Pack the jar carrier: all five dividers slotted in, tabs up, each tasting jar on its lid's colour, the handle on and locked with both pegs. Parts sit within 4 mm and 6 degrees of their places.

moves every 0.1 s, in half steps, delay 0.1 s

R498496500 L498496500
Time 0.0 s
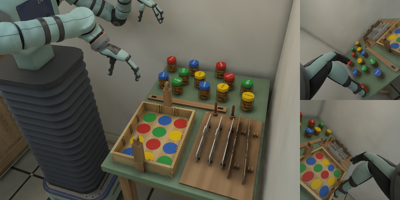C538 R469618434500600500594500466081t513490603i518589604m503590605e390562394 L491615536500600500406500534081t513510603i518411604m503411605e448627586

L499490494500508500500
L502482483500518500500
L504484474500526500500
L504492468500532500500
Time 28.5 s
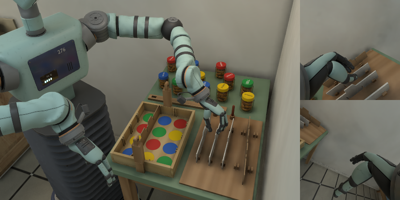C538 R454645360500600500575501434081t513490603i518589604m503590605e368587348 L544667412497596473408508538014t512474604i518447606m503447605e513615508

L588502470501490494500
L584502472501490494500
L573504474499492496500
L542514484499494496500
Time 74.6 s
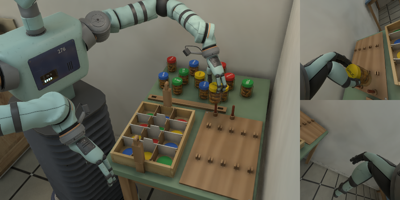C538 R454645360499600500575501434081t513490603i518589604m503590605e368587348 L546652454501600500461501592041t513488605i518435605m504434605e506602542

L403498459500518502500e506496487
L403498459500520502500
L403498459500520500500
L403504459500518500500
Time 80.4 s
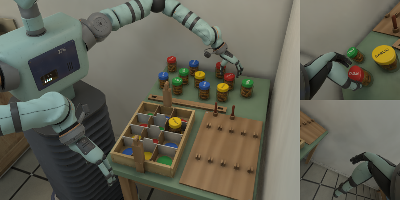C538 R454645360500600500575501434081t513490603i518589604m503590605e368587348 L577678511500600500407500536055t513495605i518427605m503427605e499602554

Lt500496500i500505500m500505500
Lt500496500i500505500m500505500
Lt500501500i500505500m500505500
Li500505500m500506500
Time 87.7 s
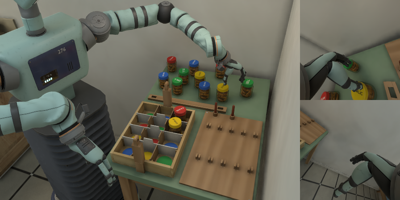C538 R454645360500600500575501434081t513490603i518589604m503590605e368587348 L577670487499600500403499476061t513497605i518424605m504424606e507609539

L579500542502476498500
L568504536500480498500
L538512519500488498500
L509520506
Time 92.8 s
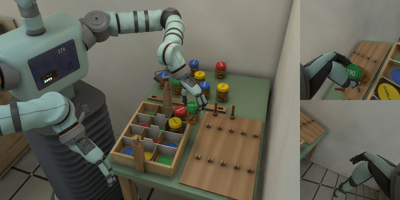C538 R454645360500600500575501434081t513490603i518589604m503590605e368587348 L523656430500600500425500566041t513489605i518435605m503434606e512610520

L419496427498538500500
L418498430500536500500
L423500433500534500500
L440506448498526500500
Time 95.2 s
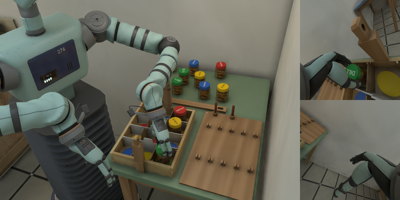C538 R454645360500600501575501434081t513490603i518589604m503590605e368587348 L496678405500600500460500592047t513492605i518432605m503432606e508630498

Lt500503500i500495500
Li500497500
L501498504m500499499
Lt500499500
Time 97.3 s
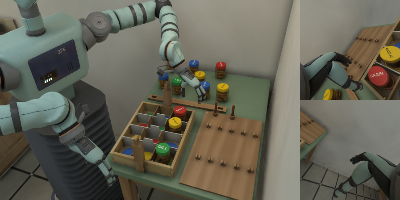C538 R454645360500600501575501434081t513490603i518589604m503590605e368587348 L529666461500600499418500557062t513498605i518424605m503423605e503605547

L552496592502474500500
L551496590502474500500
L551498590502474500500
L552498592500474500500
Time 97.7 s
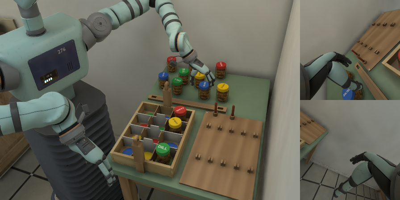C538 R454645360500600501575501434081t513490603i518589604m503590605e368587348 L541666481500600500408500538062t513498605i518424605m503423605e496595556

L552496592500472500500
L551496590502472500500
L552498592502474498500
L552500592500474498500
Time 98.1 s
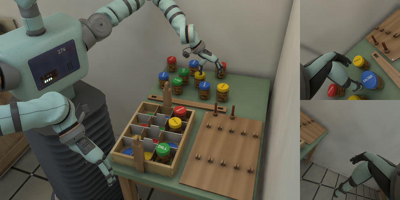C538 R454645360500600500575501434081t513490603i518589604m503590605e368587348 L553666502499600500402499518062t513498605i518424605m503423605e491589560

L551500590500474500500
L551500590502474500500
L549502591502474500500
L545510581502476500500
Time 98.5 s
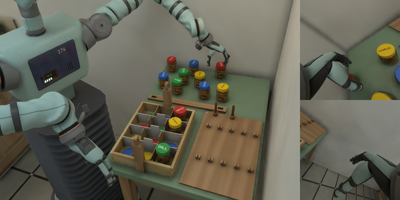C538 R454645360500600500575501434081t513490603i518589604m503590605e368587348 L565667522499600499400499499062t513498605i518424605m503423605e490587561

L537520566502480498500
L519528537502488498500
L504528509
L498514498
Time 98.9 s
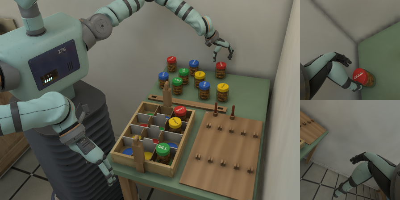C538 R454645360500600500575501434081t513490603i518589604m503590605e368587348 L574672537499600500401499484062t513498605i518424605m503423605e491592561

L495502497500500500500
hold
hold
L498496500
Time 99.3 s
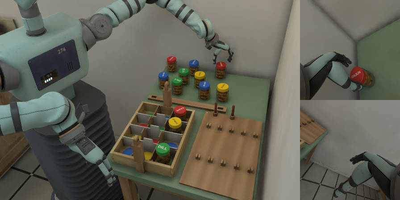C538 R454645360500600500575501434081t513490603i518589604m503590605e368587348 L574675536499600500401499484062t513498605i518424605m503423605e492593561

hold
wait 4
L496494499
hold
hold
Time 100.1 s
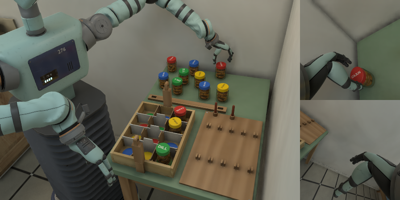C538 R454645360500600500575501434081t513490603i518589604m503590605e368587348 L574674536499600500401499484062t513498605i518424605m503423605e492593561

hold
L496514499t500496500i500505500m500505500
L493530497500500498500
L494526499i500505500m500505500
L496516501t500496500i500505500m500505500
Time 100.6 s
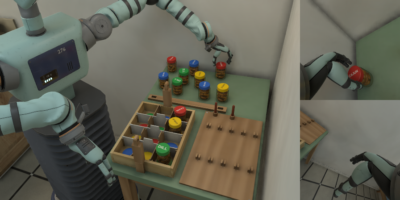C538 R454645360500600500575501434081t513490603i518589604m503590605e368587348 L573678536500600500401500484056t513495605i518427605m503427605e493595560

Li500505500m500505500
Lt500497500i500505500m500505500
Lt500496500i500505500m500505500
Li500505500m500505500
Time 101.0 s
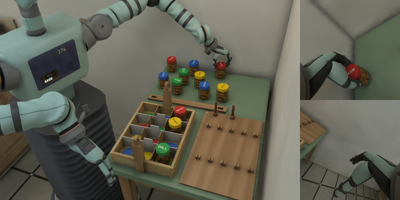C538 R454645360500600500575501434081t513490603i518589604m503590605e368587348 L573681536500600500401500484047t513492605i518433605m503432605e493597560

Li500502500m500501500
Lt501487499i499507499m500503499
Lt501478496i499513497m501506498
Lt501475495i499515497m501508498
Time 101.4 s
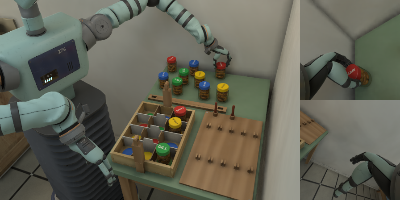C538 R454645360499600500575501434081t513490603i518589604m503590605e368587348 L573681536500600500401500484043t513490605i518435605m503434605e493597560

Lt501474494i499518496m501510498
Lm500511498
L496490499
L493462495500502500500
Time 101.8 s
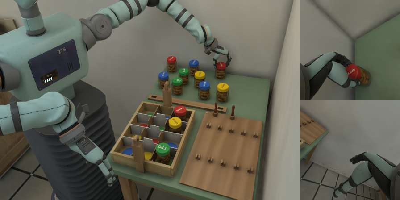C538 R454645360499600500575501434081t513490603i518589604m503590605e368587348 L573681536500600500401500484041t513489605i518435605m503434605e493597560

L490432490500504500500
L478416469500510500500
L466416449500516500500
L455430433500522500500
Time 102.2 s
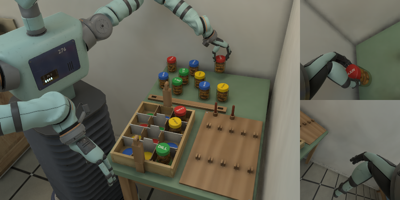C538 R454645360499600500575501434081t513490603i518589604m503590605e368587348 L570667531500600500401500489041t513489605i517436605m503435605e490589561

L449448422500524500500
L446462416500526500500
L443472413498528500500
L441480411498530502500
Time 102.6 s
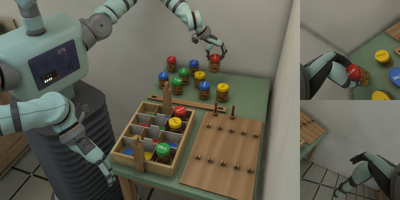C538 R454645360499600500575501434081t513490603i518589604m503590605e368587348 L559657514501600500400501508041t513489605i517436605m503435605e486581562

L441486411500530502500
L441490411500528500500
L441494409498528500500
L443494411498530500500
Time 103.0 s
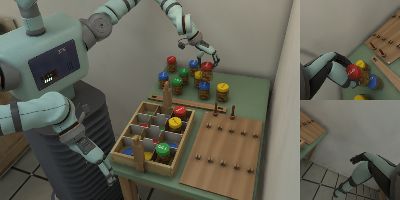C538 R454645360499600500575501434081t513490603i518589604m503590605e368587348 L547655495501600500405500530041t513489605i517436605m503435605e488583561

L441494411500530500500e531534482
L439494412500528500500
L437492414498528500500
L436494416498528502500
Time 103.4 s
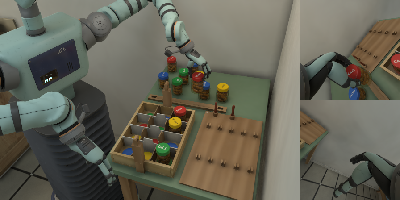C538 R454645360499600500575501434081t513490603i518589604m503590605e368587348 L534655475501600500413500550041t513489605i517436605m503435605e494590557

L434494419500528500500
L431496421500530500500
L427494422498530500500
L425494424498528500500
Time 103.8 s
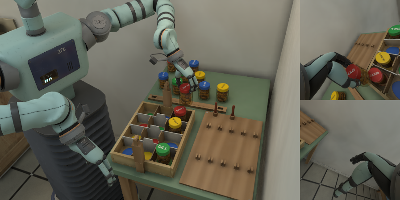C538 R454645360499600500575501434081t513490603i518589604m503590605e368587348 L520654457500600500427500568041t513489605i517436605m503435605e502600548

L422494429500528500500
L419494434500528502500
L417494436500528500500
L415496438500528500500
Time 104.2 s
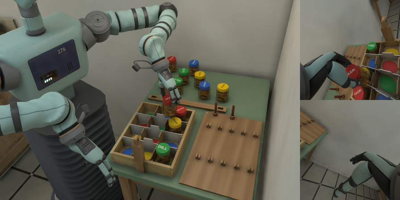C538 R454645360499600500575501434081t513490603i518589604m503590605e368587348 L502654441500600500443500582041t513489605i517436605m503435605e509608534

L418498440498526500500
L436504453498520500500
L458510471498514502500
L477506488500508502500
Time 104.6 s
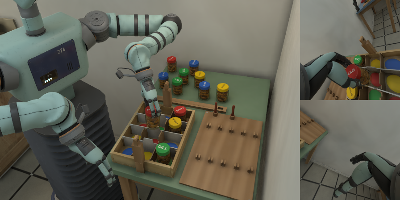C538 R454645360500600501575501434081t513490603i518589604m503590605e368587348 L487655429500600500458500591041t513489605i517436605m503435605e512615518

L492500499500502500500
L498496502
hold
hold
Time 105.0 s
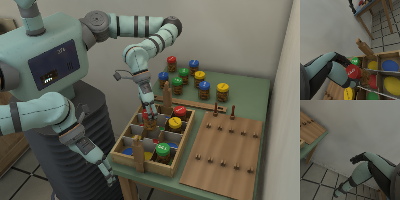C538 R454645360500600500575501434081t513490603i518589604m503590605e368587348 L485656428500600500460500592041t513489605i517436605m503435605e512616515

hold
L500498502
hold
hold
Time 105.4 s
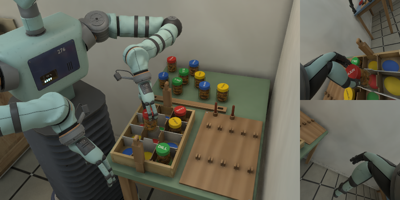C538 R454645360500600501575501434081t513490603i518589604m503590605e368587348 L486657428500600500460500592041t513489605i517436605m503435605e512616515

L498496502
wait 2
L498532500
L500568498
L500580498
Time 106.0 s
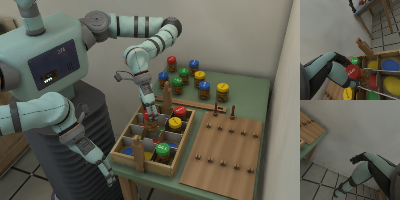C538 R454645360500600501575501434081t513490603i518589604m503590605e368587348 L486660428500600500460500592041t513489605i517436605m503435605e512619515

L498576500
L498554502
L498532502t500481497i500513498m501508498
L498514500t500493499i500504499m500503499
